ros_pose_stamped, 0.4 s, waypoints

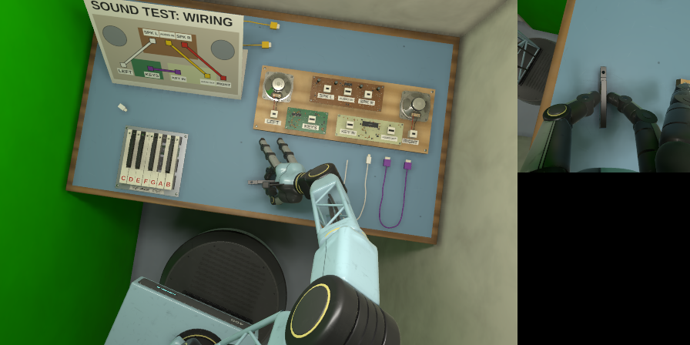R 556 10 36, -13 47 -87, 92 38 6, 8, tips 0 -17 176, 30 121 160, 0 15 179, -30 125 157. Base. Camera 500 14 1205, 6 3 -100, 39 -92 -1
pose: {position: {x: 0.5558, y: 0.0097, z: 0.0356}, orientation: {x: -0.533, y: -0.808, z: -0.164, w: 0.191}}
gripper: {position: 0.0082}
thumb: {thumb_x: 0.0000, thumb_y: -0.0169, thumb_z: 0.1763}
index: {index_x: 0.0303, index_y: 0.1208, index_z: 0.1604}
middle: {middle_x: 0.0000, middle_y: 0.0146, middle_z: 0.1788}
ring: {ring_x: -0.0303, ring_y: 0.1249, ring_z: 0.1567}
base: {forward: 0.0000, left: 0.0000, turn_left: 0.000}

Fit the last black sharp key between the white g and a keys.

pose: {position: {x: 0.5559, y: 0.0097, z: 0.0392}, orientation: {x: -0.531, y: -0.810, z: -0.164, w: 0.189}}
gripper: {position: 0.0000}
thumb: {thumb_x: 0.0000, thumb_y: -0.0147, thumb_z: 0.1757}
index: {index_x: 0.0303, index_y: 0.1211, index_z: 0.1597}
middle: {middle_x: 0.0000, middle_y: 0.0104, middle_z: 0.1770}
ring: {ring_x: -0.0303, ring_y: 0.1192, ring_z: 0.1614}
base: {forward: -0.0001, left: 0.0000, turn_left: 0.000}
